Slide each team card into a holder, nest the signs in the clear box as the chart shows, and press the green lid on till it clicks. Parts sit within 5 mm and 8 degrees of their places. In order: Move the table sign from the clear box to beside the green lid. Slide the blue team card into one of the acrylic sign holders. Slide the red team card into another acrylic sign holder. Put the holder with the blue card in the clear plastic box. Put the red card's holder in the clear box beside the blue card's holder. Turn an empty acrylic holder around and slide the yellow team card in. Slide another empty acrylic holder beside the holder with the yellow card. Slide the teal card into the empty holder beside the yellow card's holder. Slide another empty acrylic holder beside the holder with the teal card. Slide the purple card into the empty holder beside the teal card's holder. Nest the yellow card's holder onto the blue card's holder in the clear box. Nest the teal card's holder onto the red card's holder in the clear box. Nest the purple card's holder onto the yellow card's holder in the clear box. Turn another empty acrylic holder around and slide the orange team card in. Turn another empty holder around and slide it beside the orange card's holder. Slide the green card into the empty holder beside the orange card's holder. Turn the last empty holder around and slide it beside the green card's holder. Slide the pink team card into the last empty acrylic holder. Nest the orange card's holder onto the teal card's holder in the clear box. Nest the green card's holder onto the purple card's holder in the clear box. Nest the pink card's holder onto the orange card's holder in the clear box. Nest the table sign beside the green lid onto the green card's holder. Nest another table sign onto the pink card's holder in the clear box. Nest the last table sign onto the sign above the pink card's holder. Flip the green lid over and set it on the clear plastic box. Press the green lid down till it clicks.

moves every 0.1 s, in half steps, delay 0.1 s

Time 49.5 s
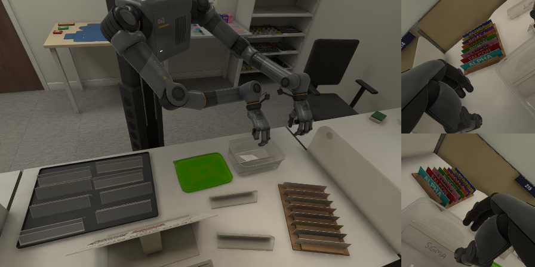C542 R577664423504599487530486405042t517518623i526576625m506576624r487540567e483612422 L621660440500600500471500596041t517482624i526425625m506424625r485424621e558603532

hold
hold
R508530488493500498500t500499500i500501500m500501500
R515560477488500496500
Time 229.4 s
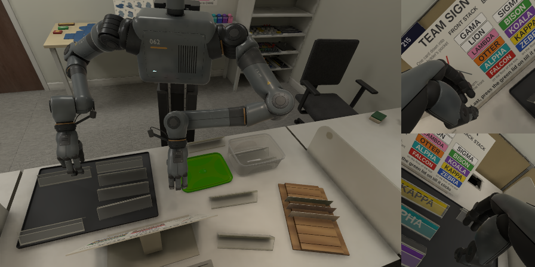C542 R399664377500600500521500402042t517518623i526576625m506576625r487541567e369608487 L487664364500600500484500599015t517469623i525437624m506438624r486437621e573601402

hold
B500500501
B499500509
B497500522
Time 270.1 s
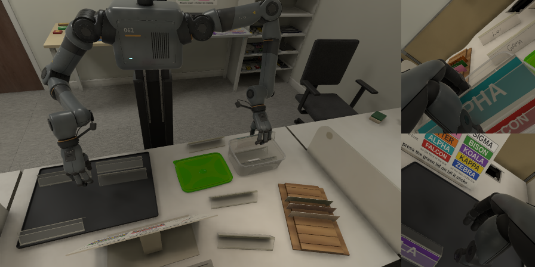C542 R407676380506599510526509404044t516517624i526577625m506577625r487540566e349628475 L578673429506598479472522594046t516508623i524445622m506445620r487447617e576556504

R559508569474496504500 L502542496480502496500
R547506557479496504500 L501562498488502497500
R529504534486498503500 L501572498494500498500e509568480
L501568498
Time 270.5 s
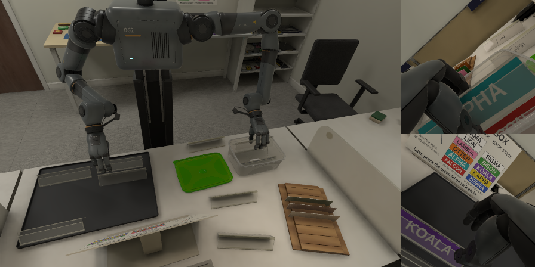C542 R419677393502600493529493404044t516516624i526577625m506577625r487540566e355631490 L578683428509594467475534590046t516508623i524445622m506445620r487447617e578569501

L501556498
L500540500
L499520502
hold
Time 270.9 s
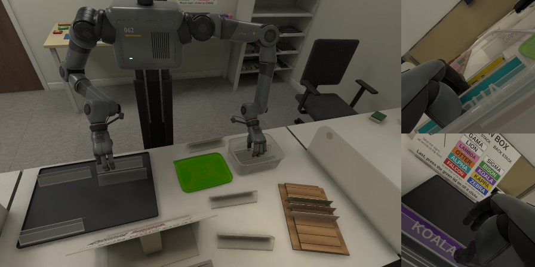C542 R419678393502600492528491405044t516516624i526577625m506577625r487540566e355631490 L578693427509594466474535590046t516508623i524445622m506446620r487447617e578577499

Lt500491502
hold
hold
hold
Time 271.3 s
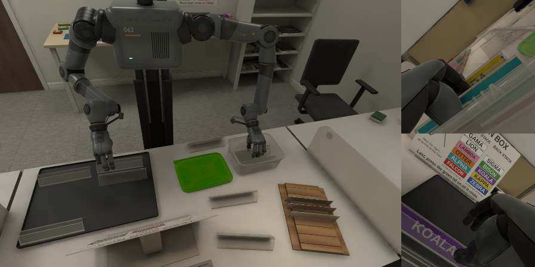C542 R419678393502600492528491405044t516516624i526577625m506577625r487540566e355631490 L578693427509594467474534590046t516508623i524445622m506446620r487447617e578577499

Lt501499501i500497500m500497500r500497500
hold
Lm500497500
Lt500501500i500497500m500497500r500497500
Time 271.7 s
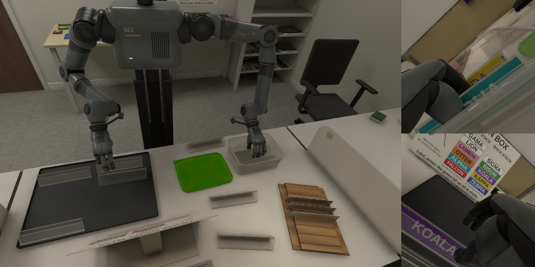C542 R419678393502600492528491405044t516516624i526577625m506577625r487540566e355631490 L578694427509594467474534590049t516508623i525442623m506442620r486443618e578577499

Lt500503499
Lt500505498m500497500r500497500
Lt500506498i500497500m500496501r500496501
Lm500496501r500496501
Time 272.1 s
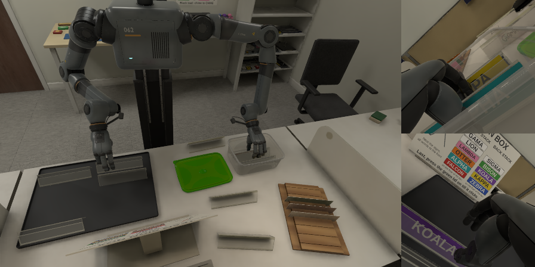C542 R419678393502600492528491405044t516516624i526577625m506577625r487540566e355631490 L578693427509594467474534590054t516509623i525439623m506438621r486440618e578577499

Lt500502500i500497500m500496501r500496501
Lt500500501i500498500m500496501
Lt501498501m500496501
Lm500496501
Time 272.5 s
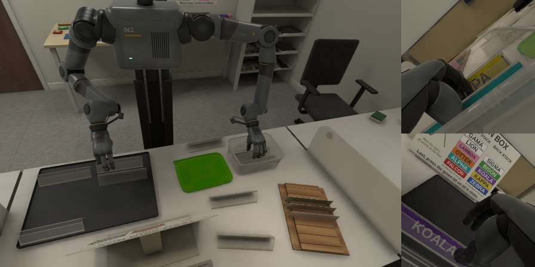C542 R419678393502600492528491405044t516516624i526577625m506577625r487540566e355631490 L578694428509594467474535590058t516509623i525436623m506434622r486436619e578577499

Lt500503499i500500499
Lt501502499i500497501m500497499r500496501
Li500498501m500497499
Lt502500500
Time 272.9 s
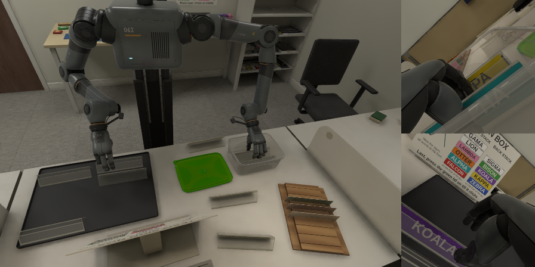C542 R419678393502600492529491405044t516516624i526577625m506577625r487540566e355631490 L578693428509594467474534590062t516511622i525434623m506430621r486433620e578577499

Lt503499501i500498501m500497500r500498501
Lm500499501
Lt503499501i500498501m500499501
Lt503499501m500499501r500499501
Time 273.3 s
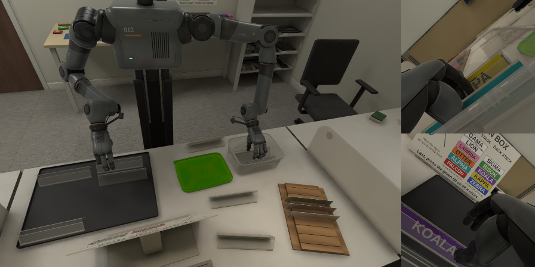C542 R419678393502600492529491405044t516516624i526577625m506577625r487540566e355631490 L578694428509594467475534590062t518509623i525432624m506429622r485431620e578577499

Lt502499500
Lt500501499m500498500
Lt497503499
Lt496503499
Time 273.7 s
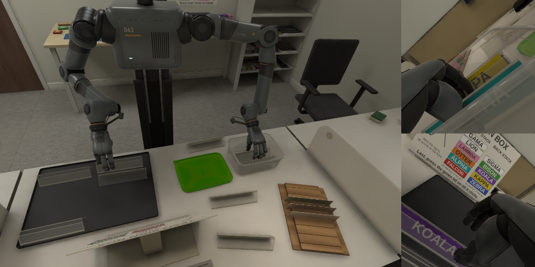C542 R419677393502600492528491405044t516516624i526577625m506577625r487540566e355631490 L578693428509594467474534590064t519510623i526431625m506428622r485430621e578577499

Lt495502499m500501500
Lt495501499
R503504499 Lm500502500
R506520492500498500500 L500496504t499500500
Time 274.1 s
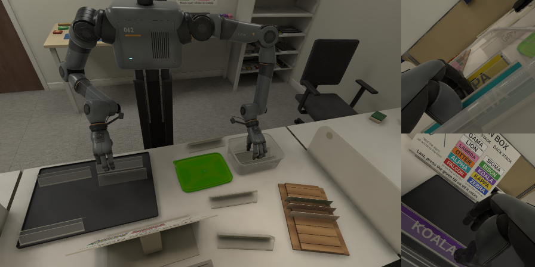C542 R419678393502600492528491405044t516516624i526577625m506577625r487540566e355631490 L577693428509594467474534590065t514511622i526431625m506429622r485430621e578577499

R507540483500496500500 L501484507t502501500
R506548485500496500500 L499464506m500500501
R504548491 L496446505m500501501
R502544496 L496428505t501500500m500502501
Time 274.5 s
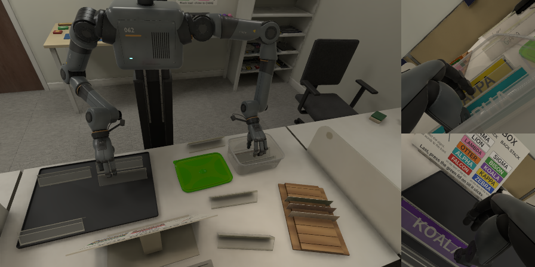C542 R421687390502600492531492405044t516516624i526577625m506577625r487540566e357633488 L578687429509594467474534590065t516512622i526431625m506430622r485430621e578570501

R501536498 L498418506504500502500
R500520500 L501428503514500504500m500501501
R500508500 L505444498525498508500
L507460494531498509500m500500501
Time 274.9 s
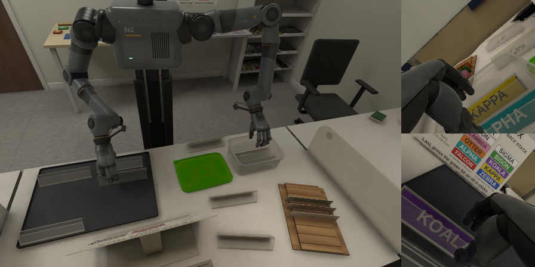C542 R421692390503600492531491405044t516516624i526577625m506577625r487540566e359634488 L578672430507597476473525593064t517512622i526431625m506431623r485430621e576554505

L507470494533498510500m500499501
L504476495528498510500
L503480497525498508500
L500488496
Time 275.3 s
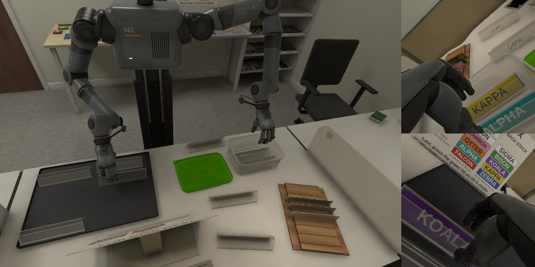C542 R421692390503600492531491405044t516516624i526577625m506577625r487540566e359634488 L579667430501600498470502596064t517512622i526431625m506431624r485430621e573548506

L501496498504500502500
L500500500
hold
Rt500504500i500498500m500497500
Rt500506500i500495500m500495500
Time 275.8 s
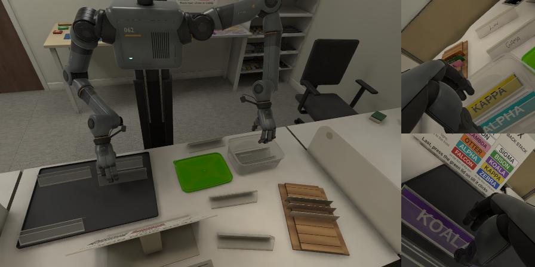C542 R421692390503600492531491405044t516517624i526577625m506577625r487540566e359634488 L579666429500600500470500596064t517512622i526431625m506431624r485430621e573547506

Rt500506500m500495500
Rt500505500i500495500m500495500
Rt500504500i500495500m500495500
Rt500504500i500495500m500495500
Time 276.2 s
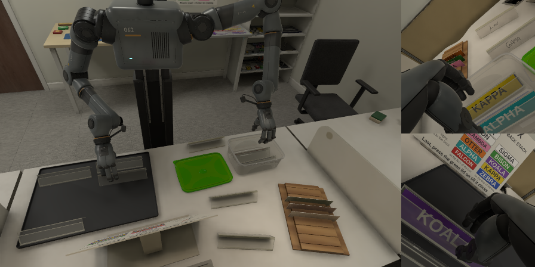C542 R421692390503600492531491405030t517523624i526571625m506570625r487540566e359634488 L579666430500600500470500596064t517512622i526431625m506431624r485430621e573547506

Rt500505500i500495500m500495500
Rt500505500i500495500m500495500
Rt500505500i500495500m500495500
Rt500505500i500495500m500495500
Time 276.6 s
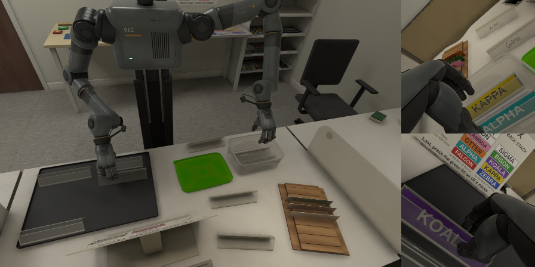C542 R421692390503600492531491405019t517529624i525565625m506564625r487540566e359634488 L579666430500600500470500596064t517512622i526431625m506431624r485430621e573547506

Rt500503499i500499500m500499499
Rt501507498i500498499m500497498r500500499
R500500500r500500497
R501500494500498500500t501508498i500496499m500496499
R501500487500496500500r500500497
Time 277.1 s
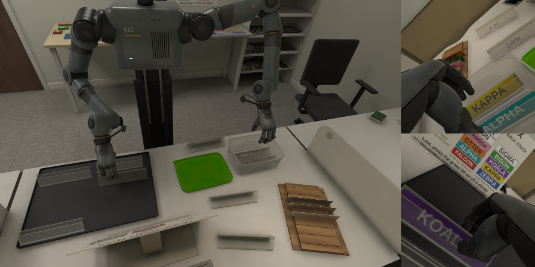C542 R421692390502600492531491405016t517530624i525563625m506563624r487541564e359634487 L579666430500600500470500596064t517512622i526431625m506431624r485430621e573547506

R500500489i500496499m500496499
Rr500501498
hold
hold
Rt500503499i500498499m500498499
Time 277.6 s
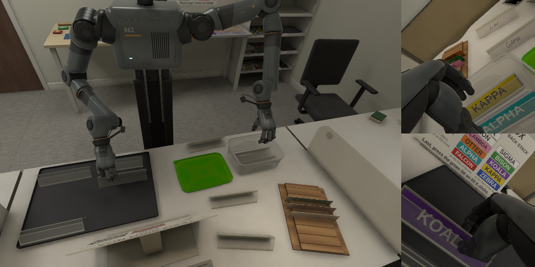C542 R421692388503600492532491406015t517531623i525563625m506562625r487541561e358634486 L579666430500600500470500596064t517512622i526431625m506431624r485430621e573547506

R500494500t500499500i500499500m500499500r500499501
R499470502i500501500m500501500
R496446500503500499500t500498500i500502500m500502500
R482446492512502497500t500494500i501506500m500507500r500500502
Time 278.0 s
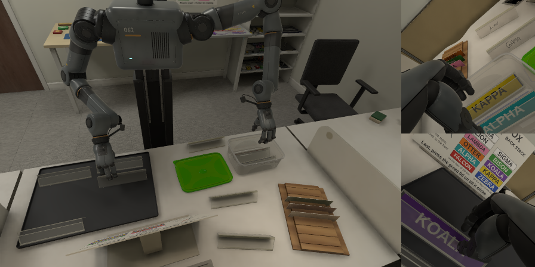C542 R420686389503600493532492406017t517530623i525563624m506563625r487541562e356632485 L579666430500600500470500596064t517512622i526431625m506431624r485430621e573547506

R467458486524504495500t500489500i501511500m500512500r500500503
R458480482531504494500t500489500i501511500m500512500r500500503
R456498481534504493500t500493500r500500502
R460506483531504494500r500500502
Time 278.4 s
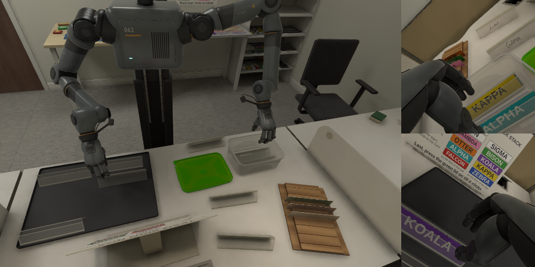C542 R412681386508599513529510405041t517518623i526575624m506576625r487540565e349628476 L579666429500600500470500596064t517512622i526431625m506431624r485430621e573547506

R467504486525504493500
R480500491515502496500
hold
hold
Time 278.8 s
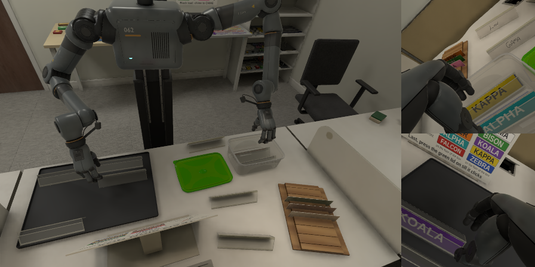C542 R408681384511596525528521406043t517517623i526576624m506577625r487540567e347626471 L579666429500600500470500596064t517512622i526431625m506431624r485430621e573547506

hold
R504516495508502501500 L464500489t500489501i501494500m500495500r500495500
R508532492514502502500 L430500476498500499500t500484501
R508540492511500500500 L410504472t500485501m500496500
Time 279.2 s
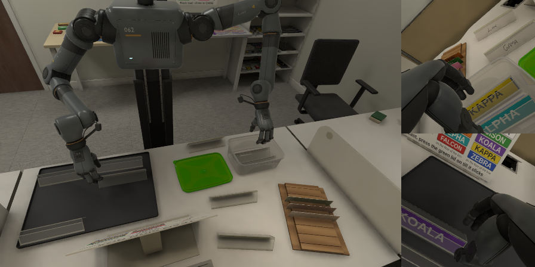C542 R409685384511595530527526407043t517517623i526576624m506577625r487540567e349627468 L572666427500600499470501595059t517502623i526427625m506427624r485427621e574548505

R510542498504500500500 L398502469498502499500t500487500
R510542502 L393504471t500487500
R509536504 L393502469498500499500t500487500
R506522502500500500500 L394502467498500499500t500497500i500502500m500501500
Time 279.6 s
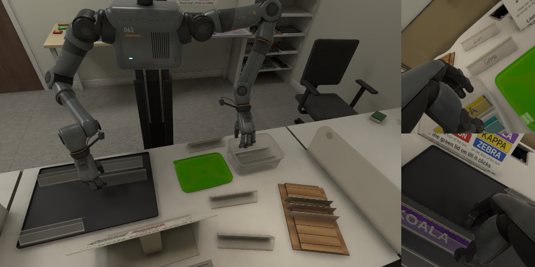C542 R411694384511594532527528408043t517517623i526576624m506577625r487540567e352629467 L550667421500600499470501596044t517485624i526425625m506425624r485425621e577558503

L394502467t500498500i500501500m500499500e511578464
L394502467498500499500t500498500m500501500e507584453
L392502467t500493500i500502500
L393504469498502499500t500499500i500499500m500501500
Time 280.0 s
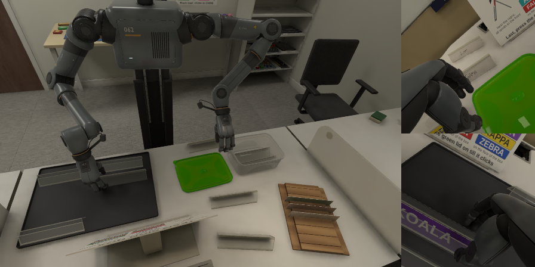C542 R411695384511594532527528408043t517517623i526576624m506577625r487540567e353629467 L527667414501600498471502596039t517482624i526427625m506426624r485425621e578577494

L395502470t500499500m500499500
L396502468497500501500t500501500
R500500500 L394502467e458592425
L394502467498500499500e450582420
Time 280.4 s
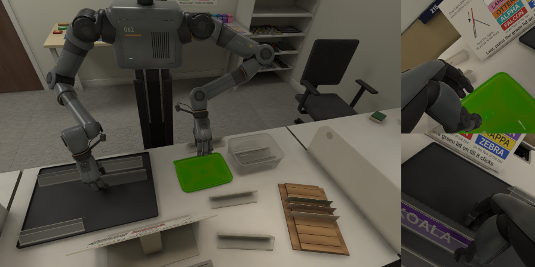C542 R411694384511594532527528408043t517517623i526576624m506577625r487540567e353630467 L504667407501600497471503596039t517481624i526425625m506425624r485425621e572598480

L394502467e440576422
L394502467498500499500e430568424
L395502470e424558428
L393502469e418550432
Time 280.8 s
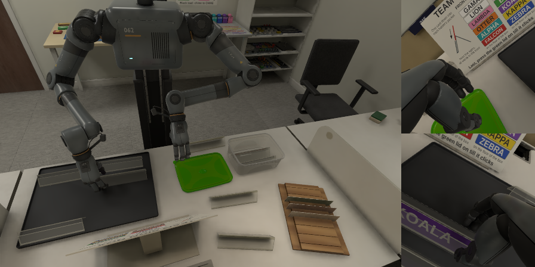C542 R411694384511594532527528408043t517517623i526576624m506577625r487540567e353630467 L481667401502600496471504596039t517481624i526425625m506425624r485425621e557613463

L393502469497502501500e414542437
L396502468e410534441
L400508470e408526450
L411534475e414522463
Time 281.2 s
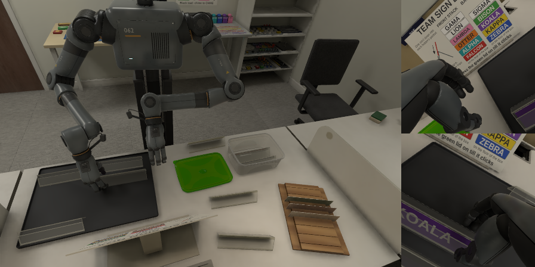C542 R411694384511594532527528408043t517517623i526576624m506577625r487540567e352630467 L458669394502600495472505596039t517481624i526425625m506425624r485425621e538621450

L431562479498500499500e430520481
L460576487e451518496
L485572495e475516507
L498546499e492510508
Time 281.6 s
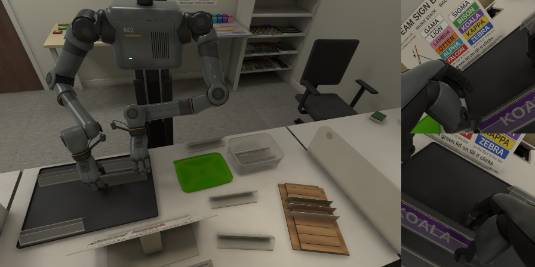C542 R411695384511594532527528408043t517517623i526576624m506577625r487540567e353630467 L448683391503600495472506596039t517481624i526425625m506425624r485425621e526625448

L502516501
hold
L502502501
hold
hold
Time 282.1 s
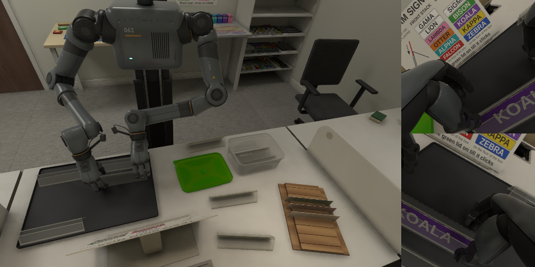C542 R411694384511594532527528408043t517517623i526576624m506577625r487540567e353630467 L448685391502600494472506596039t517481624i526425625m506425624r485425621e526625448

hold
L502500501
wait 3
Lt501512500i500502501m500503501r500503501
Lt503510501
Lt503509501i500502501r500503500
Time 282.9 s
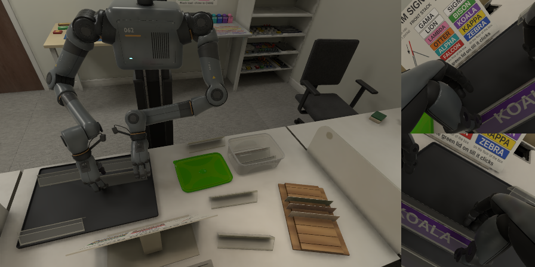C542 R411694384511594532527528408043t517517623i526576624m506577625r487540567e353630467 L448685391502600494472506596044t517487624i526426625m506427625r485427622e526625448

Lt502506501i500503501m500503501r500504500
Lt500507500i500504500r500504500
Lt499507499i500505499m500503500r500504500
Lt499508499i500505499m500504499r500504499
